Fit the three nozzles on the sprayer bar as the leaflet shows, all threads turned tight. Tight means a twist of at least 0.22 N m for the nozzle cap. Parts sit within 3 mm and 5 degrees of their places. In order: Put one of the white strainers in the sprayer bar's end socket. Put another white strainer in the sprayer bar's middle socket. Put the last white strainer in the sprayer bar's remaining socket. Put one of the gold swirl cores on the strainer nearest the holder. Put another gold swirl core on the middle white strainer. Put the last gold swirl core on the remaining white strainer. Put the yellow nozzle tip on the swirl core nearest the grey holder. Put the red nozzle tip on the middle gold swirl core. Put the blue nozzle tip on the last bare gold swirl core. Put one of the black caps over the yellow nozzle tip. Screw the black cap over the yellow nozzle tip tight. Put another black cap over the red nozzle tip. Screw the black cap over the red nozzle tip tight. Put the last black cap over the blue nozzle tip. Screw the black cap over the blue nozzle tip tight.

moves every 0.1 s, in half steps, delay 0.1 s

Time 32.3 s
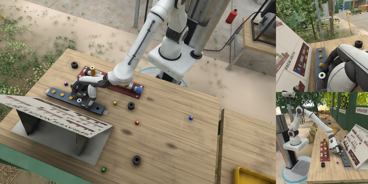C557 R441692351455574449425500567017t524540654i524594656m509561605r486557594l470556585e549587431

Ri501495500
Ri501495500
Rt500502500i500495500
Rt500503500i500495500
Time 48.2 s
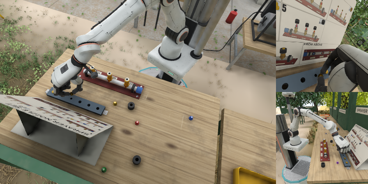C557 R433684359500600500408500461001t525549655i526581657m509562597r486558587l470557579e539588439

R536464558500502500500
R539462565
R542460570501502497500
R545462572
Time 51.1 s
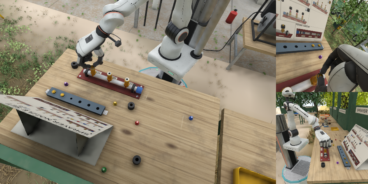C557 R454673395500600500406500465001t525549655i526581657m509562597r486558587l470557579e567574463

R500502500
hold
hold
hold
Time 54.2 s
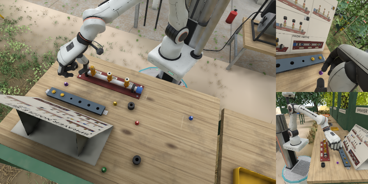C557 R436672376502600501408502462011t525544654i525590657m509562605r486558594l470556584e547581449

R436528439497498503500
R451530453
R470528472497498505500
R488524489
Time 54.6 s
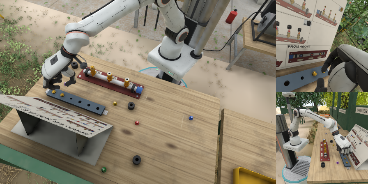C557 R422679363503600501408503460011t525544654i525590657m509562605r486558594l470556584e533592438

hold
R503502501
hold
hold
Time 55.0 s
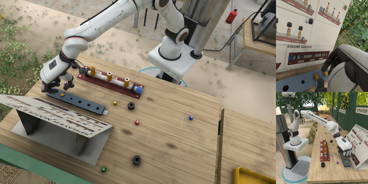C557 R420683361501600500409501459011t525544654i525590657m509562605r486558594l470556584e531593437

R497508499500500500500
R494518496
R492526494
R492526494
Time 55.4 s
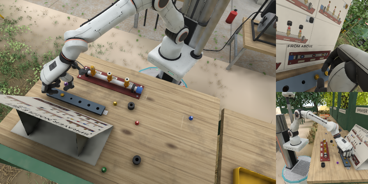C557 R420685361501600500409501460011t525544654i525590657m509562605r486558594l470556584e530595437

R497526497
R500520500
R503512501
R501508502
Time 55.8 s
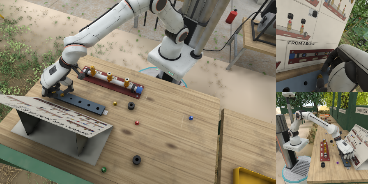C557 R419690360501600500409501459011t525544654i525590657m509562605r486558594l470556584e528597435

hold
hold
Rt500502500i500497500
Rt500504500i501494500
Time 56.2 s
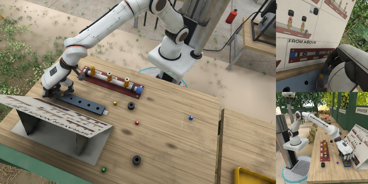C557 R418692360501600500409501460011t525544654i525590657m509562605r486558594l470556584e528597435

R503498501t500504500
Rt500503500i501494499
Rt500502500i500494499
Rt500503500i500495500
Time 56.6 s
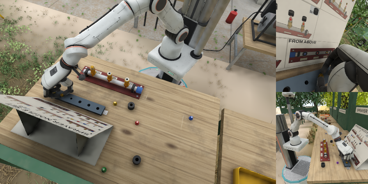C557 R419692360501600500409501460003t525548655i526583657m509562605r486558594l470556584e528597435

Rt500503500i500495500
Rt500500499i500499499m500500499
Rt500501498i500498498m500500496r499500496l500500497
Rt500503498i501496498m500500495l500500496
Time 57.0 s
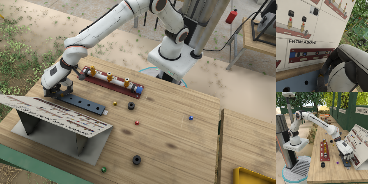C557 R419692360501600500409501460002t524548655i526581657m509562605r486558594l470556584e528597435

Rm500500495r500500496
Ri500497499m500500496r500501496l500501497
hold
hold
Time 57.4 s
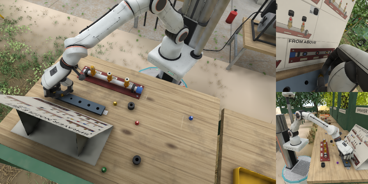C557 R419692360501600500409501460002t524548655i526580657m509562598r486558588l469556579e528597435

R501496502
R501494502
R500492500
R502490499
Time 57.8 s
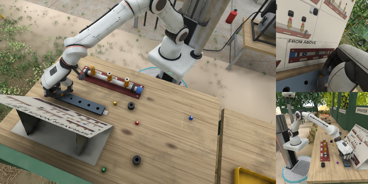C557 R418691360501600500409501460002t524548655i526580657m509562598r486558587l469557579e528597435

R503486501
R505482503
R513478506
R522476510
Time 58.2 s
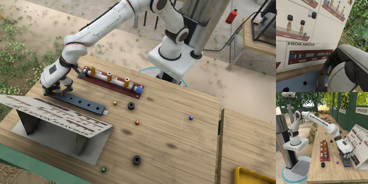C557 R419688360501600500409501460002t524548655i526580657m509562598r486558587l469557579e529596436

R535470516
R545472521
R554472524
R566470529
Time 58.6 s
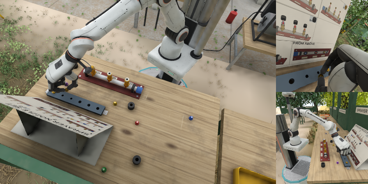C557 R427683363500600500409500460002t524548655i526580657m509562598r486558587l469557579e535590439

R576466534
R582466538501498497500
R587468539
R591468539
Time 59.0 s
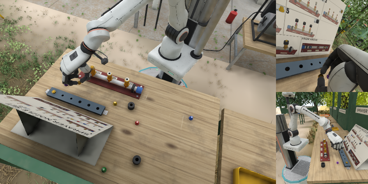C557 R443676371500600500409500459002t524548655i526580657m509562598r486558587l469557579e549581448

R589470538
R584472537
R579476535
R574480532
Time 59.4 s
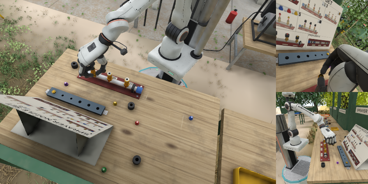C557 R462670379500600499409499459002t524548655i526580657m509562598r486558587l469557579e565574459

R564486529
R552490525
R540500518
R527510512
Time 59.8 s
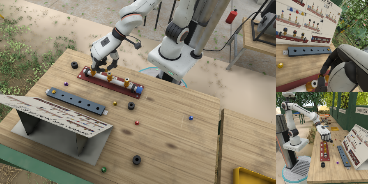C557 R475667385500600500409500459002t524548655i526580657m509562598r486558587l469557579e577573468

R512514504
R503514503
R500508500
hold
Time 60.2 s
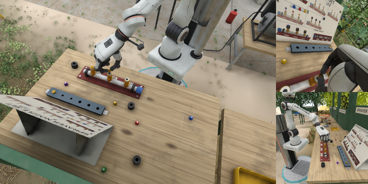C557 R477670386501600500409501459002t524548655i526580657m509562598r486558587l469557579e579573470

hold
hold
R501500502
R501504502
R499506503
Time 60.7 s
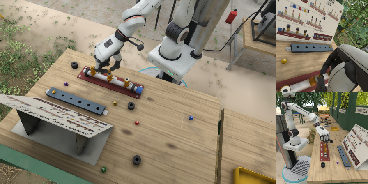C557 R477670386501600500409501459002t524548655i526580657m509562598r486558587l469557579e579573470

R498506501
R500504500
hold
R501502502
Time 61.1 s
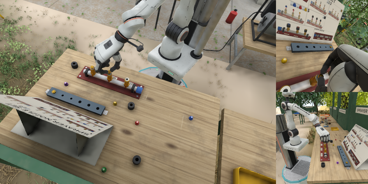C557 R477672386501600500409501459002t524548655i526580657m509562598r486558587l469557579e578573469

R501502502
R501502502
R501502502
R501504502
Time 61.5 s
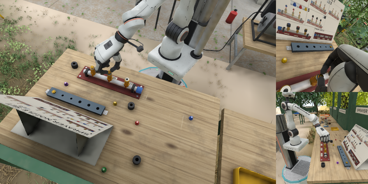C557 R477672386501600500409501459002t524548655i526580657m509562598r486558587l469557579e578573469

R501504502
R501504502
hold
R500502500
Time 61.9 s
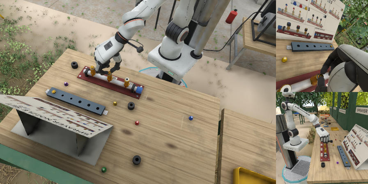C557 R477673386501600500409501459002t524548655i526580657m509562598r486558587l469557579e578573469

hold
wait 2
Rt501503500m500500499
Rt500501500i500499500
Rt500499500i500501500m500500501
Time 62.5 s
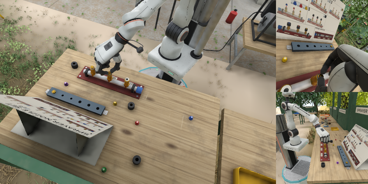C557 R477674386501600500409501459002t524548655i526580657m509562597r486558587l469557579e578573469

Rm500500501
Rt500497500i500503500
Rt500494500i499509500m500500503r500500503l500500502
Rt500496500r500499504l501499503
Rt500499500m500499504r500498504l501498504
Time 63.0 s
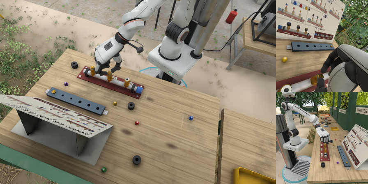C557 R477674386501600500409501459010t524543655i525587657m509562600r486558589l469557580e578573469

Rm500500503r500500503l501499503
Rm500500503r500500503l500500502
Rm500501503l500500502
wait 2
R501486502
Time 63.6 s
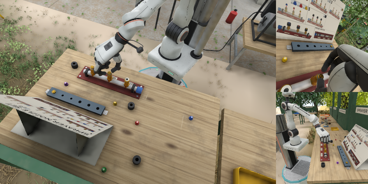C557 R477674386501600500409501459011t524544655i525590657m509562605r486557594l469555584e578573469

R498476501
R480474496
R458484489
R435492482
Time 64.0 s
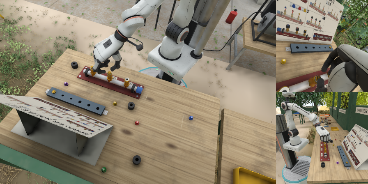C557 R477670386501600500409501459011t524544655i525590657m509562605r486557594l469555585e578573469

R419500478
R405506475
R398508473
R394510472
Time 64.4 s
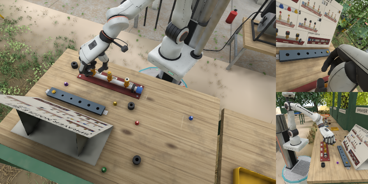C557 R459670380502600501409502459011t524544655i525590657m509562605r486557594l469555585e565574459

R396512473
R396514471497502503500
R398516473
R398518473
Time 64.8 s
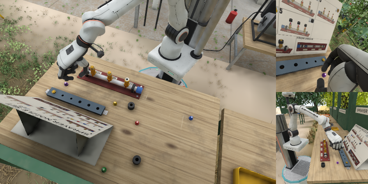C557 R436673374503600501409503459011t524544655i525590657m509562605r486557594l469555585e546582448

R398520473
R412522476
R429522482
R456524489
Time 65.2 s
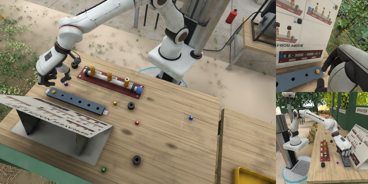C557 R415678367503600500409503459011t524544655i525590657m509562605r486557594l469555585e529595439

R484522495499502504500
R497512499
R502502499
hold
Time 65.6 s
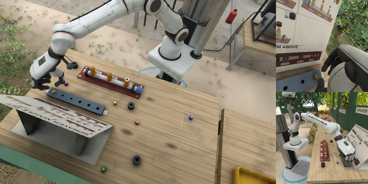C557 R409683366502600500408502460011t524544655i525590657m509562605r486557594l469555585e524600437

hold
R499506498
R496518495
R494528494
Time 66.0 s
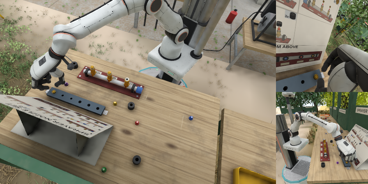C557 R408683366501600500408501460011t524544655i525590657m509562605r486557594l469555585e524600437

R493528492
R496524495
R500518500
R501514502
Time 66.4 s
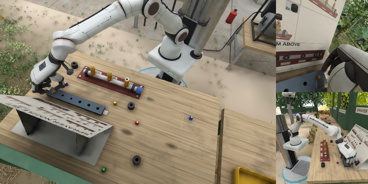C557 R407689364501600500408501460011t524544655i525590657m509562605r486557594l469555585e521603435

R501508502
hold
R503498501
hold
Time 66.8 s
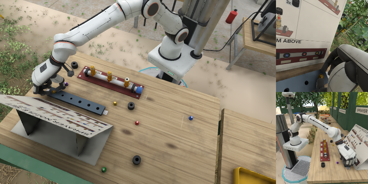C557 R407692364501600500408501460011t524544655i525590657m509562605r486557594l469555585e521603435

Rt500505500i500494500
hold
Ri500494500
Rt500503500i501494500
Ri501494500
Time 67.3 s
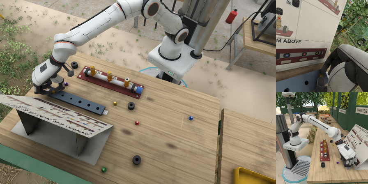C557 R407692364501600500408501460004t524548655i525585657m509562605r486557594l469555585e521603435

Rt500498499i501494499
Rt500500499i500498499
Rt501503498i500498498m500500497r500501497l501501498
Rm500499495r500500496l501501496
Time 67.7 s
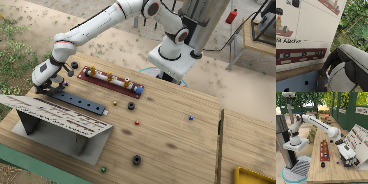C557 R407692364501600500408501460002t524547655i526579657m509562605r486557594l469555585e521603435

Rt501504499r500500496
Ri501497499m500500496r500500496l500501497
Rm500501497r500501497l500501497
Rm500501497r500501497
